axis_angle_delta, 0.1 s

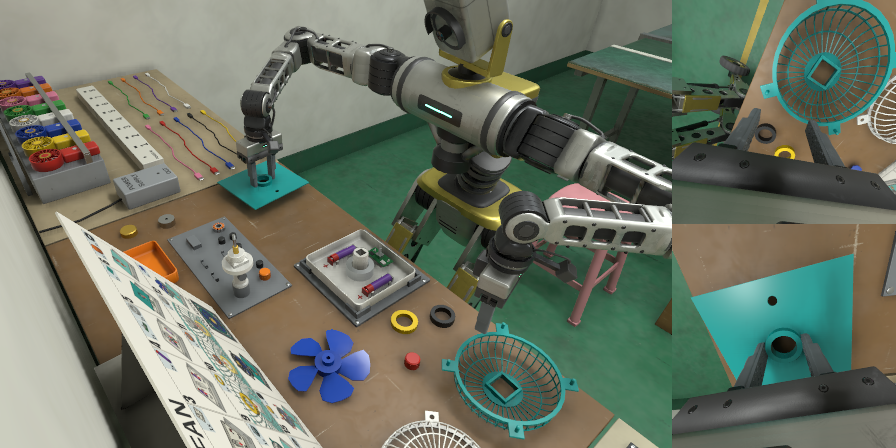R 340 -361 43, 0 0 -100, 99 12 0, 47. L 286 324 100, 0 0 -100, 96 27 0, 64. Base. Camera 845 585 718, -49 -61 -62, -79 61 2

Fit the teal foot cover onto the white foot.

right position: 0.1 5.5 1.5; rotation: 0.00 0.00 1.00 15.5; gripper: 3.7
left position: 0.0 0.0 0.0
base: 0.0 0.0 0.0
